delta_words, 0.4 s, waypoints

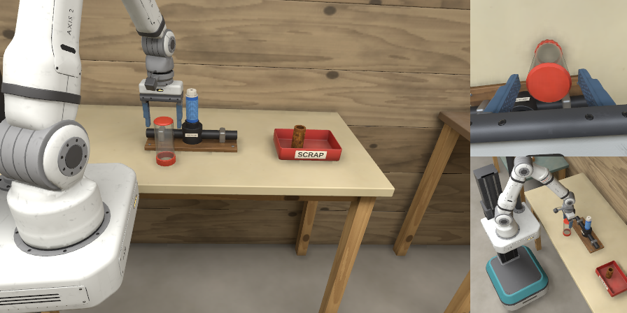R -184 421 870, 0 100 0, -100 0 0, 78. Base. Camera 552, 3 52 86, 100 -5 0

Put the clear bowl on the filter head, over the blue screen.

R down 26 cw 1 close 40 B500500500
